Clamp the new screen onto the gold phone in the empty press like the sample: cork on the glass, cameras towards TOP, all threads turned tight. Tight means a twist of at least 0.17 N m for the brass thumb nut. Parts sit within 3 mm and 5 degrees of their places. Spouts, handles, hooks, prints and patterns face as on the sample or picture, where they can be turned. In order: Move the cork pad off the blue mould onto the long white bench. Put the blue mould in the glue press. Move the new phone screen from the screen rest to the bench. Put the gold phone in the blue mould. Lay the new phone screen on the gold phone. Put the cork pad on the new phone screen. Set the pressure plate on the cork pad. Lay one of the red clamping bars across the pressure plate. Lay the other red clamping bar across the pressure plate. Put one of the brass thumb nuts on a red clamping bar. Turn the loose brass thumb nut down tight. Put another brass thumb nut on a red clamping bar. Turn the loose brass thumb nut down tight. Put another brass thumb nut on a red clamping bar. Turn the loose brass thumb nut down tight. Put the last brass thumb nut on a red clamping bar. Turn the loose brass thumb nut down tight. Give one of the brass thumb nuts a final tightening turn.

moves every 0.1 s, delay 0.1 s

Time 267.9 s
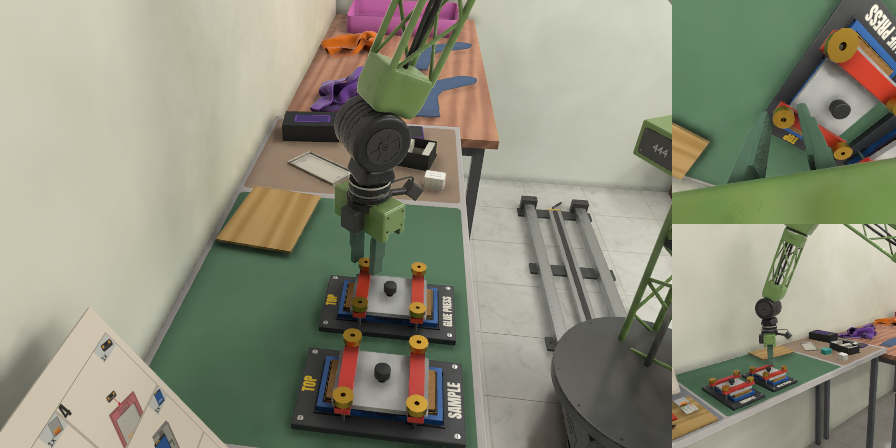C534 R510653439500600500566500425033e564488458

hold
R500500500
hold
R500500500500500500484
hold
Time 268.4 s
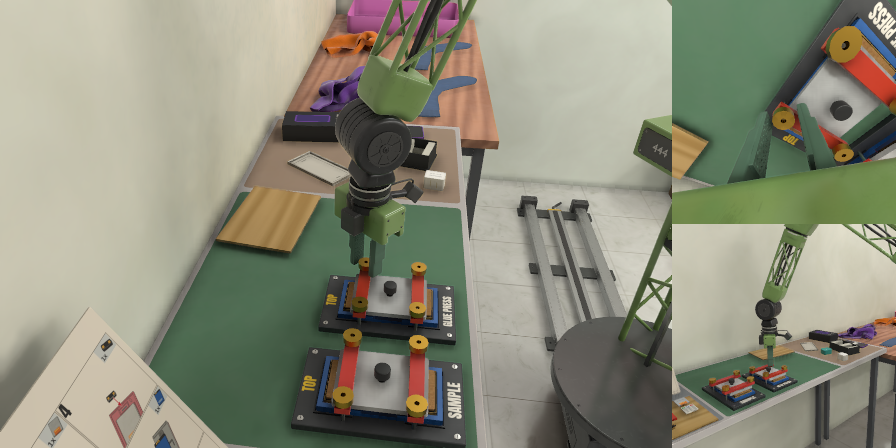C534 R510653439499600500566500425033e564488458

hold
hold
hold
R501500500500500500492
hold
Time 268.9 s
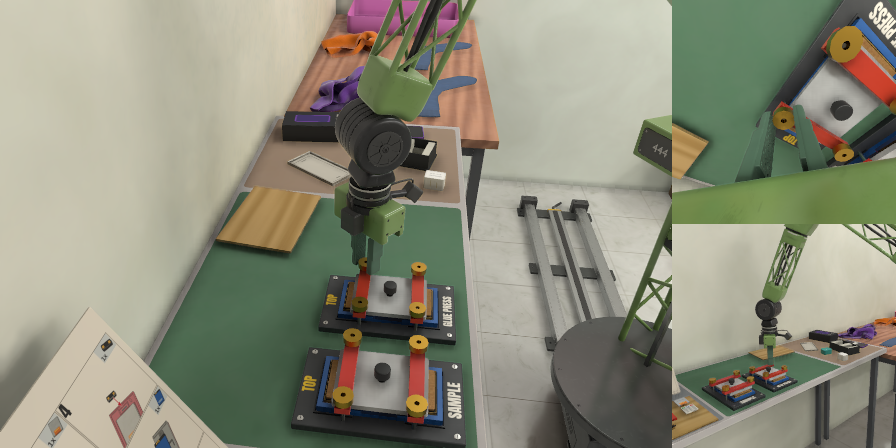C534 R510653439499600500566500425023e564488458

hold
R501500500500517500500
R501500500500534500500
R501500500500541500500
R501500500500541500500
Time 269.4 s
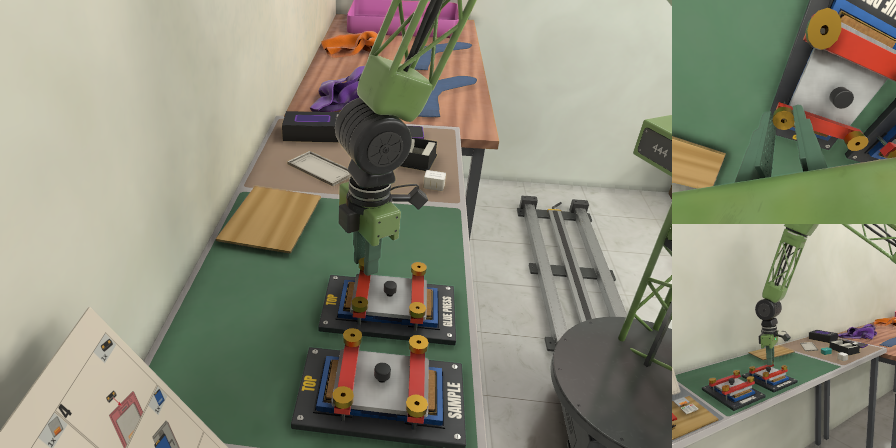C534 R510653439499600500532500405023e564488458

R501500500499541500500
R501500500499541500500
R501500499500541500500
R501500499499541500500
R501500499499541500500
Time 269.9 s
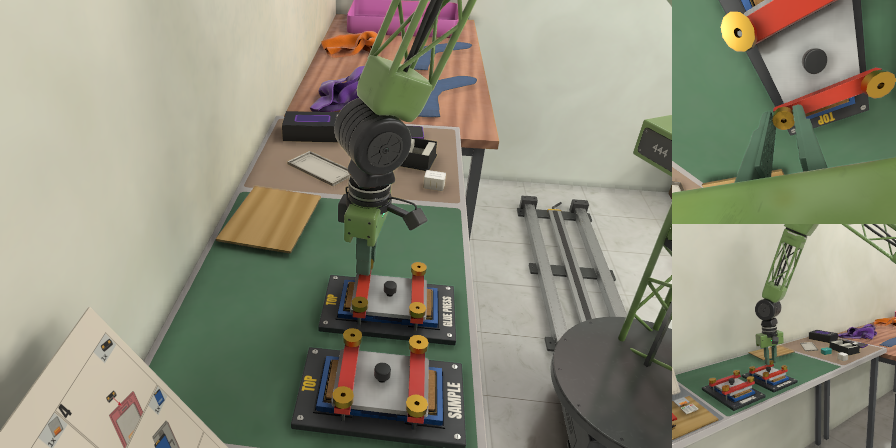C534 R510653439500600500464500407023e563488458

R501500499499541500500
R501500499499542500500
R500500499499542500500
R500500499499533500500
R500500499500517500500
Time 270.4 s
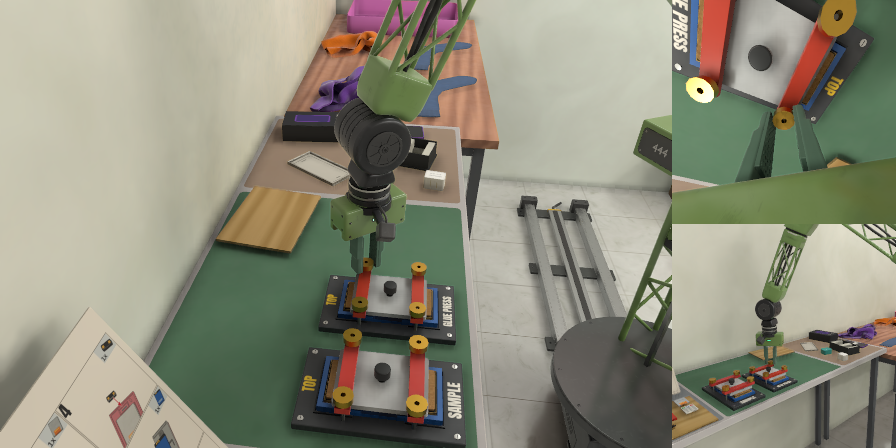C534 R510653439500600500411500455024e563488458

hold
R500500499500503500500
hold
hold
R500500500500502500510
R500500500500502500509
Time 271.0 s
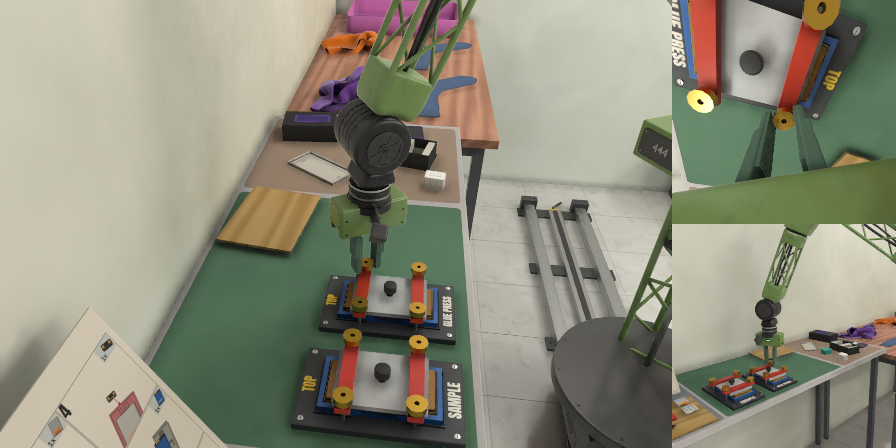C534 R510653439500600500408500462024e563488458

hold
hold
hold
hold
R501492500
R504484499
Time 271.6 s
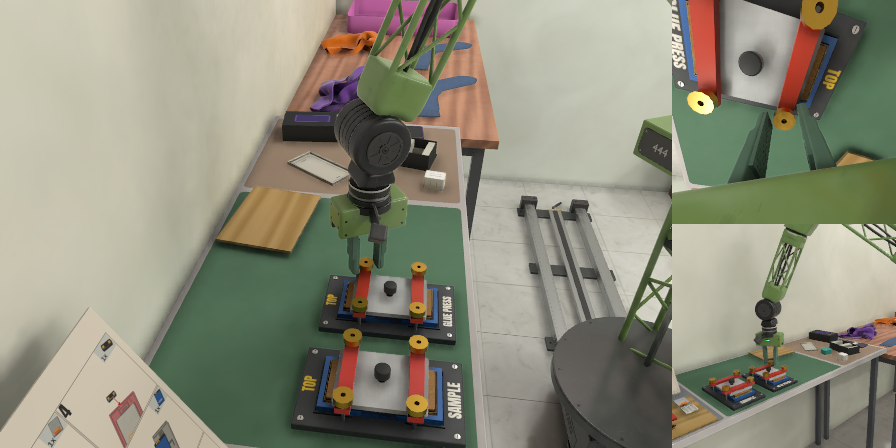C534 R510652439500600500407500463033e564487458

R516477498500498500500
R529477496500496500500
R540484494500495500500
R543498494500495500500
R532515496
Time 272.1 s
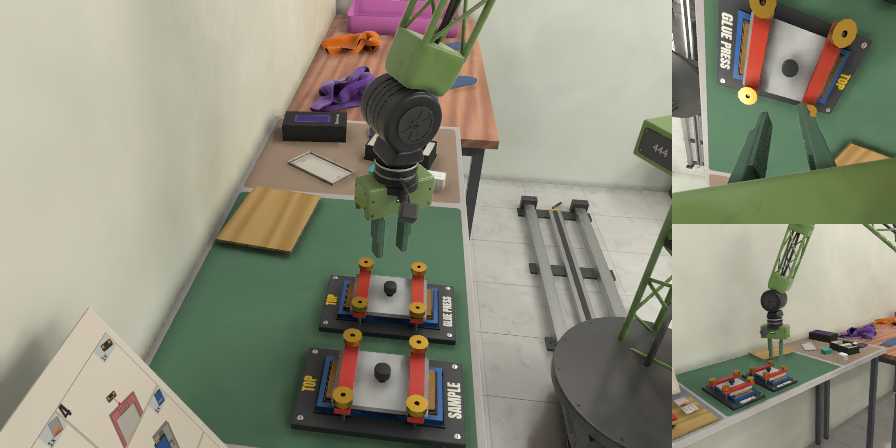C534 R522643438499600500409500459033e573477457

R519525497500498499500
R509524499
R503516500
R500506500
hold
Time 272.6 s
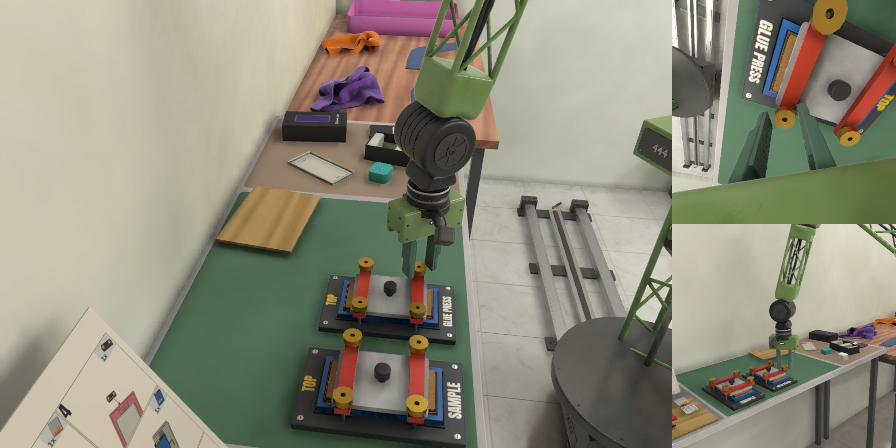C534 R532652436500600500410500455033e571482453

hold
hold
R500500500500500500484
hold
hold
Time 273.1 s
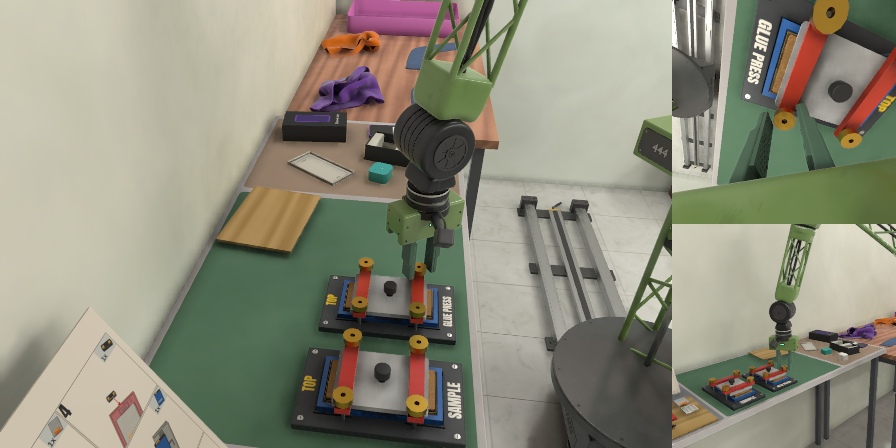C534 R532653436500600500410500455024e571482453

hold
hold
R500500500500500500492
hold
hold
R500500501500517500500
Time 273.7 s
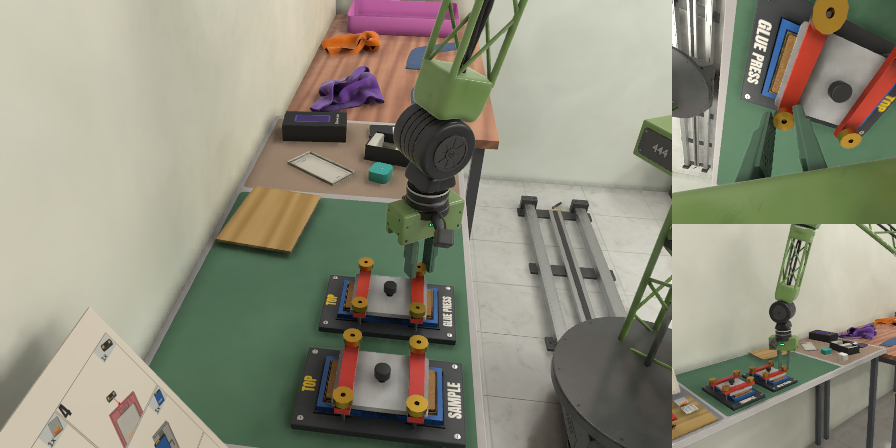C534 R532653436500600500410500455023e571482453

R500500501500534500500
R500500501500531500500
R500500500500516500500
hold
hold
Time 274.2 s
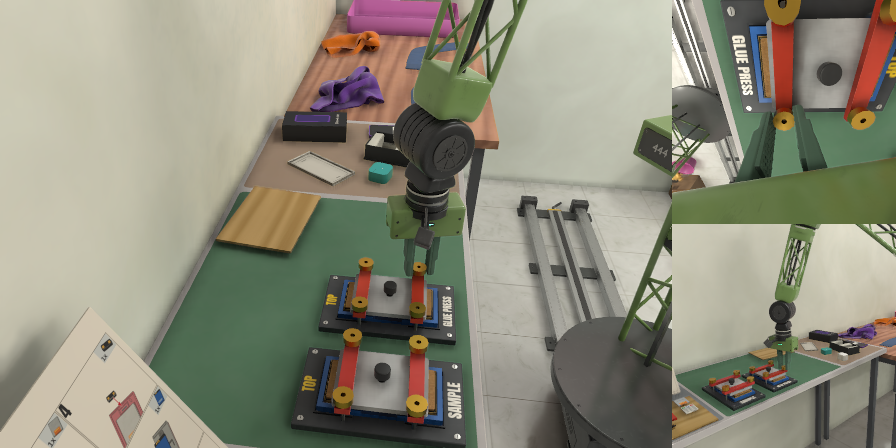C534 R532653436500600500401500490023e571482453

R500500501500502500510
R500500501500502500509
hold
hold
hold
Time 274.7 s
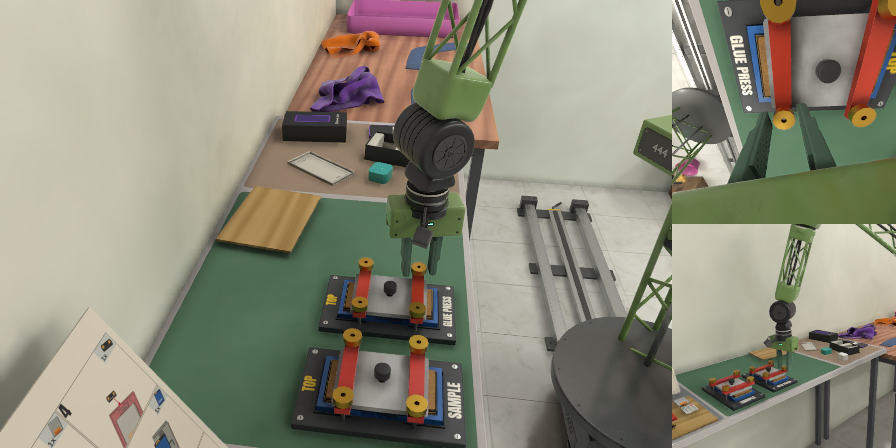C534 R532653437500600500400500492033e571482453

hold
R500491500
R500481500
R501467500
R502456500
R508451503
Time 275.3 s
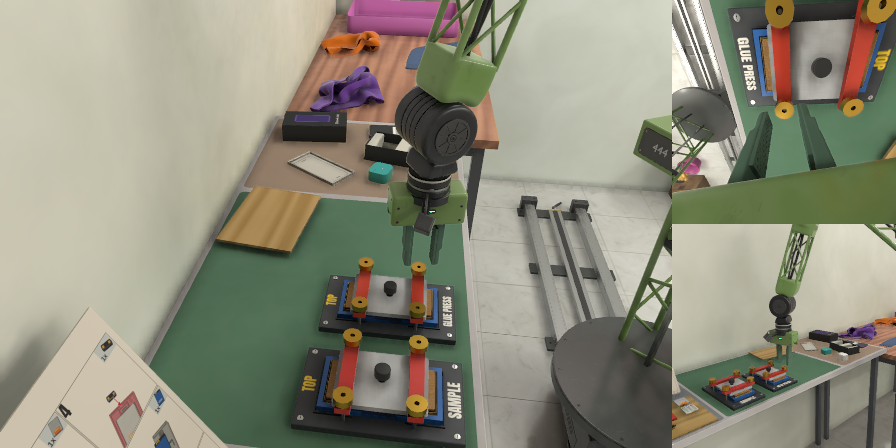C534 R532645436500600500400500492033e576476455

R515453507500500500537
R526463511
R536473515
R538484516
R535492515
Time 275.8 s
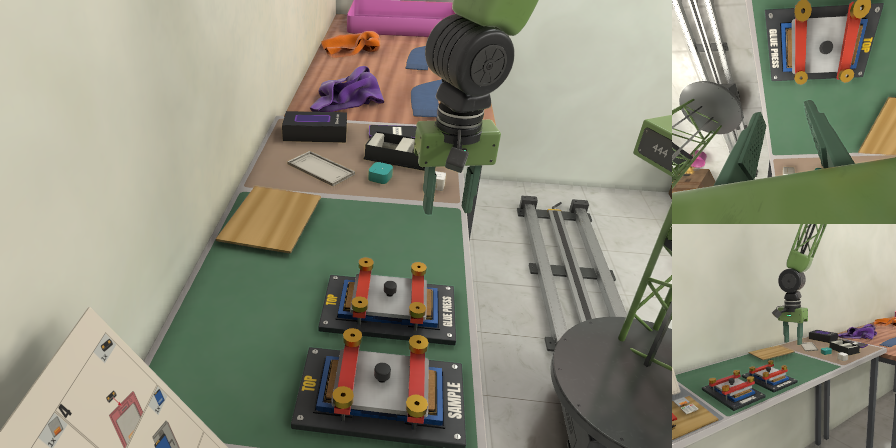C534 R543623441500600500400500492057e594458463

R526497511
R516498506
R507500503
hold
hold
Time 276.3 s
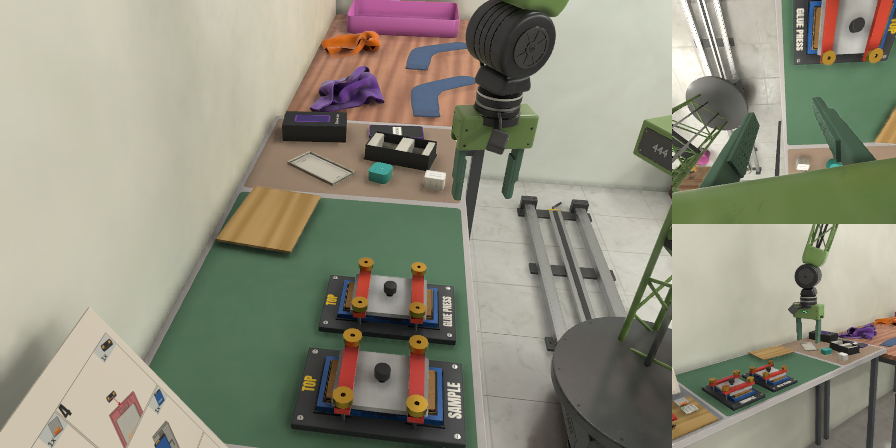C534 R555620446500600500400500492070e601452465

hold
hold
hold
hold
hold
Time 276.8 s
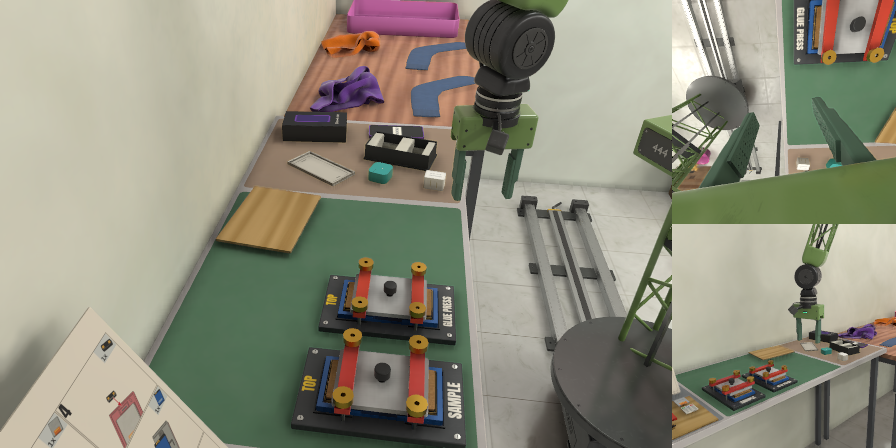C534 R555620446500600500400500492070e601452465

hold
hold
hold
hold
hold
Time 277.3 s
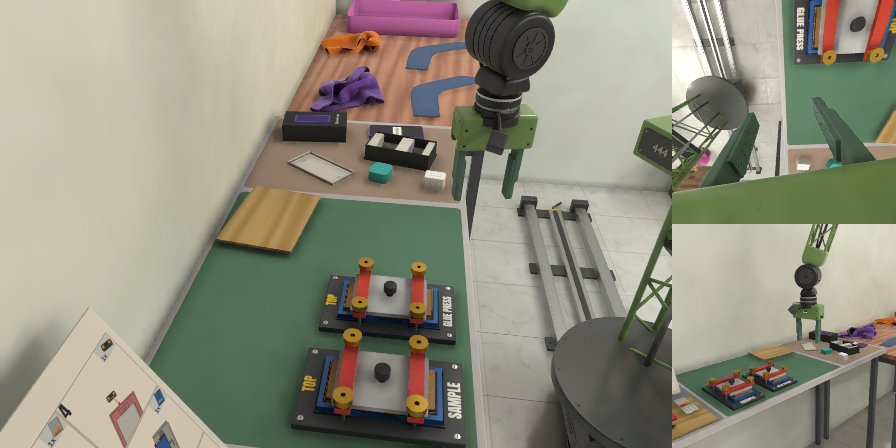C534 R555620446500600500400500492070e601452465

done
